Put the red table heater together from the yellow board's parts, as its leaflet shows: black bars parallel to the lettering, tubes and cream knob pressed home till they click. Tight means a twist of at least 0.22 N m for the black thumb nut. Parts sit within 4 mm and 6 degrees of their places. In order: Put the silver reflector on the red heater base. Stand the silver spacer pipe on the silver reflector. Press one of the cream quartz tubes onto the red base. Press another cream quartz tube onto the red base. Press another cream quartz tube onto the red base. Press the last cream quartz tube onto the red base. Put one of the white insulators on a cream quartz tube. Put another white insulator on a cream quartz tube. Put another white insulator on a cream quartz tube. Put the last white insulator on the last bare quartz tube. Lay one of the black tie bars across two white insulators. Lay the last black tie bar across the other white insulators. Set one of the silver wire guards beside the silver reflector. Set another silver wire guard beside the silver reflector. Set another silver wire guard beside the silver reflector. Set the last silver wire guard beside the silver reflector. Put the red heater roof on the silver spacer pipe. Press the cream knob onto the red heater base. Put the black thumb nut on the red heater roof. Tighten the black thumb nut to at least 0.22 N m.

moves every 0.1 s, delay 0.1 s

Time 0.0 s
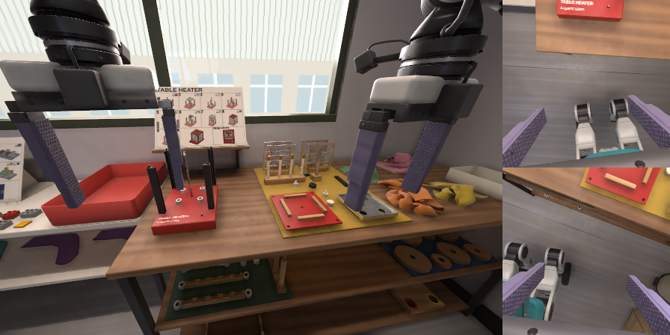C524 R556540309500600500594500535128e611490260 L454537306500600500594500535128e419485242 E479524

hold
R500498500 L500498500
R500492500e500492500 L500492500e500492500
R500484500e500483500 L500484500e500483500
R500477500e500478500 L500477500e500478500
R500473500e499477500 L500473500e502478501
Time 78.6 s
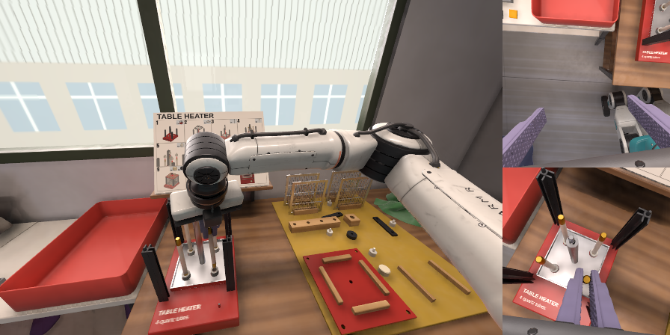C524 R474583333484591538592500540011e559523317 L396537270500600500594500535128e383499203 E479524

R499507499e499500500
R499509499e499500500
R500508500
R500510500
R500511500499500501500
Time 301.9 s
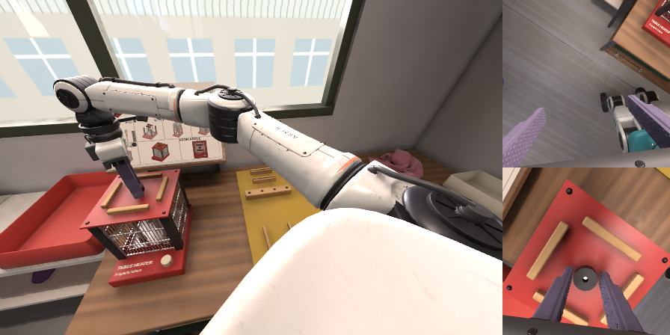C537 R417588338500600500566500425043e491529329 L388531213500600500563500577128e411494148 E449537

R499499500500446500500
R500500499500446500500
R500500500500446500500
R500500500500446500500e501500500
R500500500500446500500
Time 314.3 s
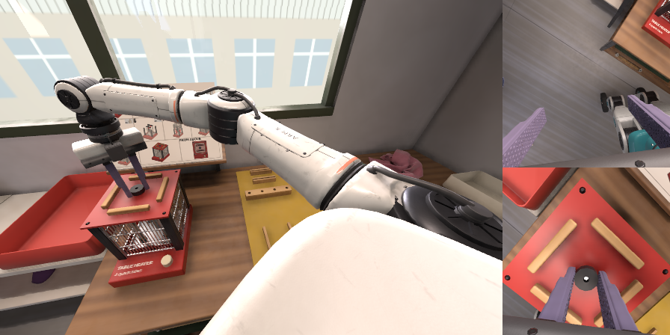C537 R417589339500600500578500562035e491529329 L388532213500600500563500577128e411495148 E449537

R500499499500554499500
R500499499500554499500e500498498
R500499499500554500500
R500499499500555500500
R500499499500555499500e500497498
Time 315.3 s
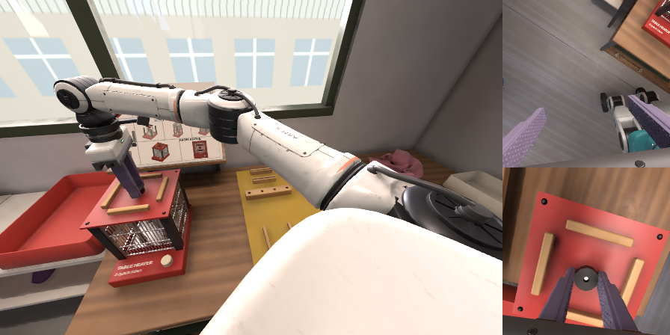C537 R417588338500600500525500403035e491529329 L388532213500600500563500577128e411495148 E449537

hold
hold
hold
hold
hold
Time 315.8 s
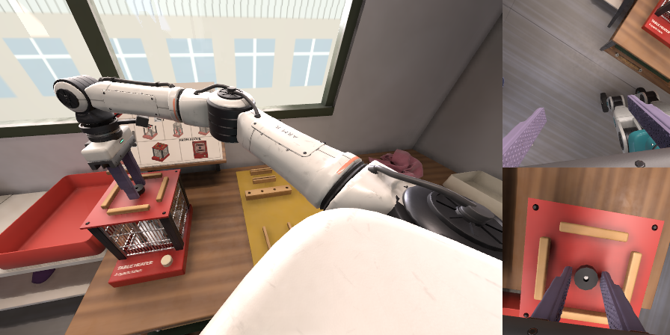C537 R417588338500600500519500402044e491528329 L388532213500600500563500577128e411495148 E449537

hold
hold
R500500500499477500500
R500500500499455500500
R500500500500447500500e499499499
R500500499500446500500
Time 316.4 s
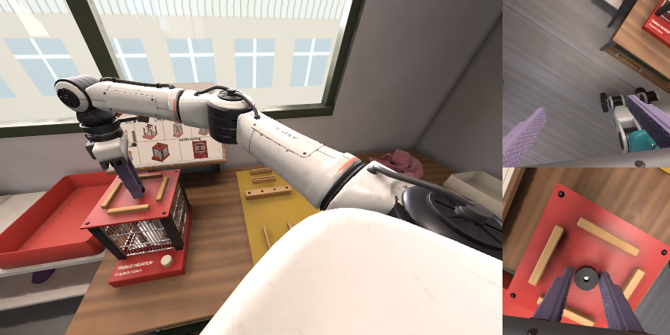C537 R417588339500600499558499419043e491529329 L388532213500600500563500578128e411495148 E449537

R500500499500445501500
R500501500500445500500
R500500501500446500500e499499499
R500500500500446500500
R500500500500446500500
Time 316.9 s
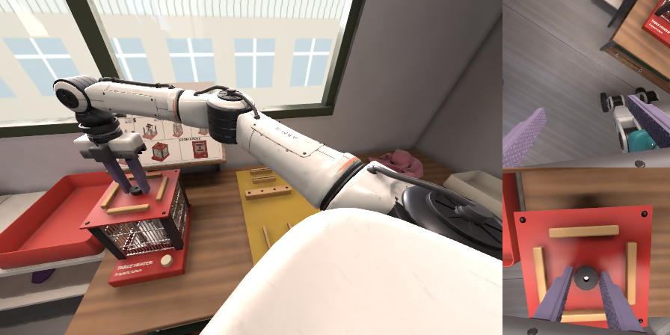C537 R417588339500600500600500508043e491529328 L388531213500600500563500577128e411495148 E449537

R500500500499446500500
R500500500500446500500e500499500
R500500500500446500500
R500500500500446500500
R500501500500446500500
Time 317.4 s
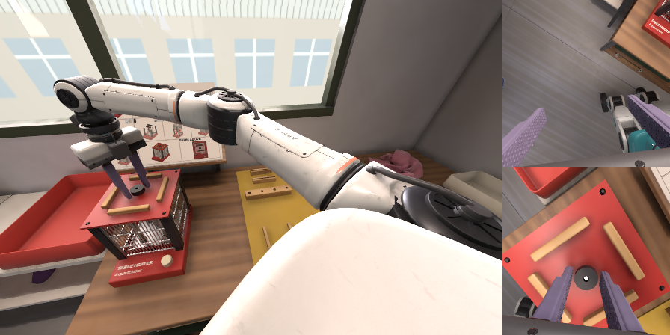C537 R417588339501600500545500589043e491530329 L388532213500600500563500577128e411495148 E449537

R500500500500446501500e502499502
R500499500500446501500
R500499500500446500500
R500501500500446500500
R500500500500446500500e501500500
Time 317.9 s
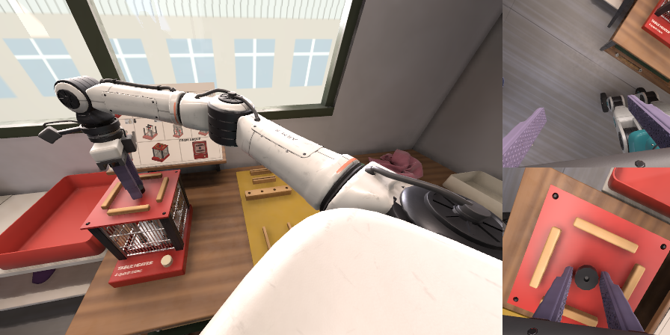C537 R417589338500600499448501585043e491530329 L388532213500600500563500577128e410495148 E449537

R500500500500446500500
R500500500500445500500
R500500500500445501500e500498501
R500500500500446501500
R500499500500446500500
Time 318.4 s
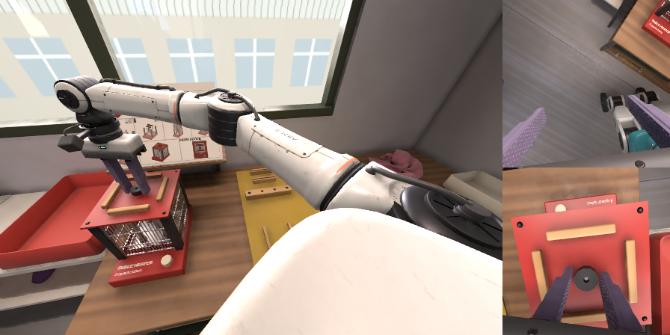C537 R417588338500600500400500499043e491530329 L388532213500600500563500578128e411494148 E449537

R500500500500446500500
R500500500500446500500e500499500
R500500500499446500500
R499500500499449501460
R500501500500467501460
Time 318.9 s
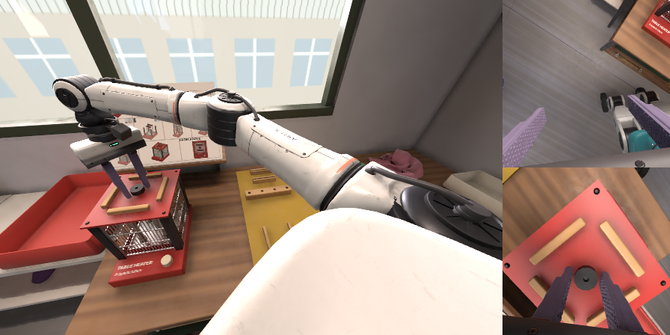C537 R417588338501600499448500414043e491530328 L388531213500600500563500577128e411494148 E449537

R500500501500487500460
R500500500500497500463
hold
hold
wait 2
R500500500500522500500
